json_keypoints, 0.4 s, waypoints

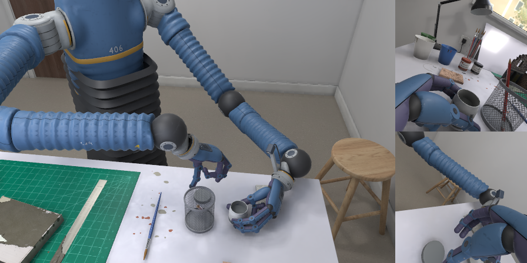R 780 -74 79, 0 0 -100, 24 97 0, 59, tips 15 5 144, 23 78 142, 6 79 142, -9 32 70. L 884 -50 24, -46 -80 -38, -86 50 -1, 42, tips 14 -20 147, 24 -75 143, 6 -79 143, -10 -36 58. Camera 1272 -468 735, -63 48 -61, 61 79 -1
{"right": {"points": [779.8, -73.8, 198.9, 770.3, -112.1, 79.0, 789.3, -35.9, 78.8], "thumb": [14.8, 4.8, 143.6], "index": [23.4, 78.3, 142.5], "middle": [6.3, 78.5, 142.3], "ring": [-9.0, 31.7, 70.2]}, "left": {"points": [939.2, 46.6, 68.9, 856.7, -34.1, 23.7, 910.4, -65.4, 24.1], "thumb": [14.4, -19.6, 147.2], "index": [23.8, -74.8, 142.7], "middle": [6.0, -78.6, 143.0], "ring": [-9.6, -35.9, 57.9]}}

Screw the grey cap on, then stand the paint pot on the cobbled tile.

{"right": {"points": [773.5, -75.5, 177.0, 763.2, -117.3, 57.1, 783.9, -34.2, 56.9], "thumb": [14.8, 0.3, 143.4], "index": [23.4, 82.2, 142.5], "middle": [6.3, 82.3, 142.2], "ring": [-9.0, 31.6, 70.3]}, "left": {"points": [939.3, 47.0, 67.6, 863.4, -37.9, 23.0, 904.5, -61.4, 22.9], "thumb": [17.0, -56.8, 142.4], "index": [21.0, -51.8, 135.4], "middle": [5.6, -53.0, 134.5], "ring": [-9.7, -36.0, 57.8]}}
